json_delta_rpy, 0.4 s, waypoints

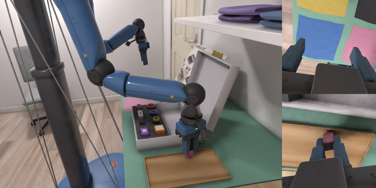R 435 -377 39, 0 0 -100, 95 31 0, 21. L 371 290 203, 10 0 -99, 0 -100 0, 94. Base. Camera 228 -870 517, 8 90 -43, 99 -12 -6

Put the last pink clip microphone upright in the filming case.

{"right": {"position": {"x": -0.3, "y": 0.1, "z": 10.0}, "rotation": {"roll": 0.0, "pitch": -0.1, "yaw": 0.0}, "grip": 0.19}, "left": {"position": {"x": 0.1, "y": -0.1, "z": 0.0}}}
